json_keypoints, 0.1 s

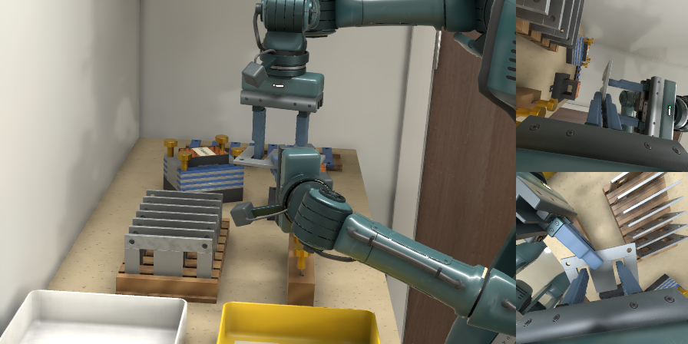R 432 -64 177, -1 0 -100, 91 -42 0, 50. L 435 -39 167, 9 -100 0, 1 0 100, 5. Base. Camera 646 1118 553, -15 -94 -32, -99 14 5
{"right": {"points": [432.6, -63.1, 297.5, 400.3, -49.2, 177.6, 463.6, -78.1, 177.4]}, "left": {"points": [424.2, 80.1, 166.6, 435.1, -39.4, 179.3, 434.9, -39.4, 154.3]}, "base": [0.0, 0.0, 0.000]}

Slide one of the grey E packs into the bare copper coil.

{"right": {"points": [432.6, -63.1, 297.5, 410.3, -53.8, 177.5, 453.6, -73.6, 177.4]}, "left": {"points": [423.9, 80.2, 166.7, 434.8, -39.3, 177.4, 434.6, -39.4, 157.3]}, "base": [0.1, 0.0, 0.000]}
